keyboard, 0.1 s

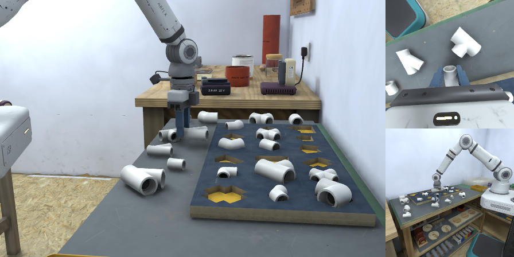R -31 291 1160, 0 100 0, 35 0 94, 32. Base. Camera 349, 0 24 97, 100 1 0

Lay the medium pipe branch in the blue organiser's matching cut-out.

> d10 r18 s8 e3 x32
